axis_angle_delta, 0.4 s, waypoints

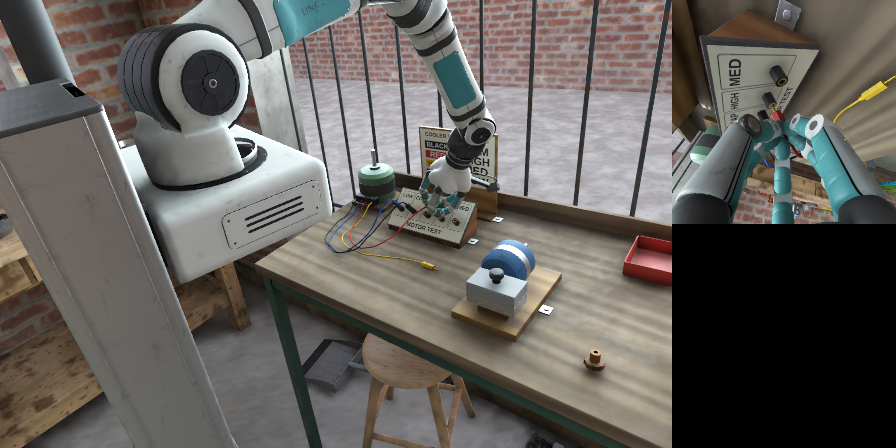R 631 209 104, -7 44 -90, -94 27 21, 7, tips 0 -10 145, 10 -4 145, 9 9 146, -9 9 145, -11 -4 145. Base. Camera -92 -560 663, 43 77 -48, 82 -56 -15

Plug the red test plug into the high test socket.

position: 0.6 -0.1 -0.4; gripper: 0.0; thumb: 0.0 0.4 -0.2; index: -0.7 0.2 -0.4; middle: -0.7 -0.6 -0.4; ring: 0.6 -0.5 -0.4; little: 0.6 0.2 -0.3
